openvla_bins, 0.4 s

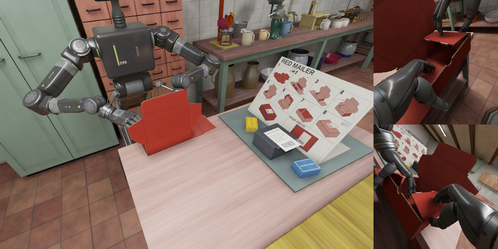R -198 26 833, 55 71 45, 75 -17 -64, 47, tips 7 14 124, 20 74 125, 4 77 124, -12 83 121, -28 85 109. L -83 5 948, -18 78 59, 3 -60 80, 96, tips 15 13 123, 21 -106 124, 4 -106 125, -12 -107 121, -28 -105 102. Base. Camera 1430, -4 -78 -62

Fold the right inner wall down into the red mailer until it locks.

133 131 132 125 81 149 95 128 121 129 128 127 128 128 124 128 128 118 128 128 118 128 128 128 128 128 128 128 233 128 127 128 128 128 128 128 128 128 128 128 128 128 128 128 128 128 128
